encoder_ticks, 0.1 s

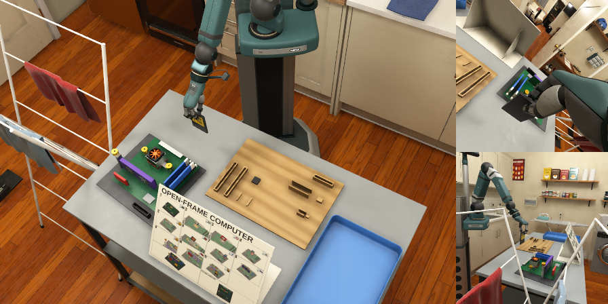R joints 38 14 132 -4 2, 433 -273 213, 2 1 -100, 77 -63 1, 2, tips 14 38 124, 20 54 126, 3 55 125. Torso joints 750. Base. Camera 1530 -58 1547, -57 -7 -82, 2 100 -9
2481,2206,3552,2007,2066,2,14,38,124,20,54,126,3,55,125,750,0,0,2048

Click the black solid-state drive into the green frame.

2483,2206,3553,2006,2065,0,15,52,119,20,44,122,4,51,123,750,9,0,1980
